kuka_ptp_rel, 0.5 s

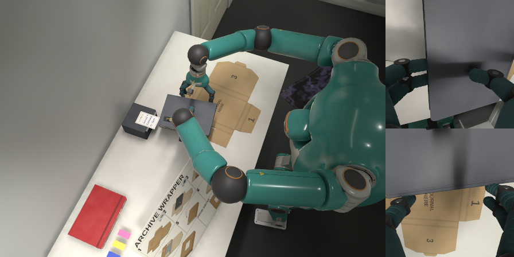R joints 77 35 -42 79 73 -103 56, 540 -101 157, -2 11 -99, 100 -8 -3, 99, tips 0 -59 145, 12 58 147, -12 58 146. L joints 111 44 -106 83 -55 47 -43, 541 27 148, 4 -38 -93, 1 -93 38, 50, tips 0 34 131, 12 -33 131, -12 -33 131. Torso joints 468. Base. Camera 370 549 1239, 13 -42 -90, -97 -25 -2

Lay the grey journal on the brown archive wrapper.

R: GRIP(84.3)
L: GRIP(34.5)
SET_base({forward -8.7, left -22.3, turn_left 0.81})
